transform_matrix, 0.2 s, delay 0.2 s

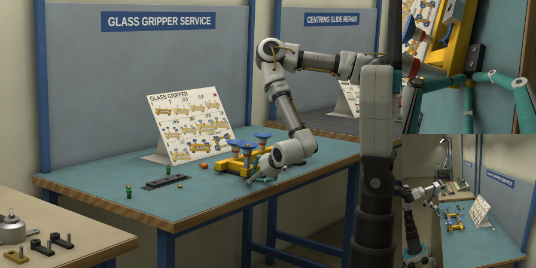R 444 -101 15, 57 -62 -53, -35 40 -85, 14, tips 0 -11 200, 13 6 200, -14 6 200. Base. Camera -193 1866 618, 39 -90 -21, -92 -40 2
matrix: -0.739 -0.353 0.575 0.444 -0.674 0.395 -0.624 -0.101 -0.007 -0.848 -0.530 0.015; gripper: 0.014; thumb: 0.000 -0.011 0.200; index: 0.013 0.006 0.200; middle: -0.014 0.006 0.200
base: 0.000 0.000 0.000

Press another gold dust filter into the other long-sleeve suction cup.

matrix: -0.738 -0.353 0.574 0.444 -0.674 0.396 -0.624 -0.101 -0.007 -0.848 -0.530 0.014; gripper: 0.000; thumb: 0.000 -0.003 0.197; index: 0.002 0.001 0.196; middle: -0.003 0.002 0.196
